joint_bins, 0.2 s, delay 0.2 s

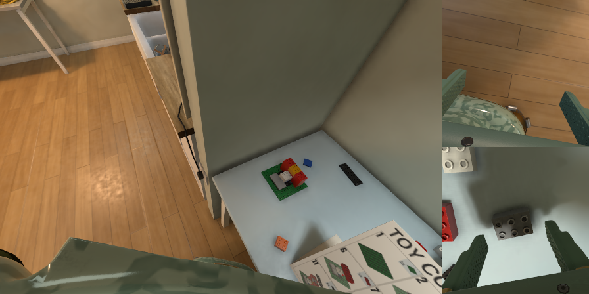R joints 82 102 -122 95 -104 50 25, 206 -610 792, -1 0 -100, -73 -68 1, 68. L joints -37 2 -1 74 -10 -52 -21, -59 314 513, -20 30 -93, 84 55 0, 110. Torso joints 336. Base. Camera 138 12 1363, 58 10 -81, 16 -99 0

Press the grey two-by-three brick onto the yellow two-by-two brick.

128 127 128 127 128 128 128 157 128 128 128 128 128 128 128 255 128 128 128 128
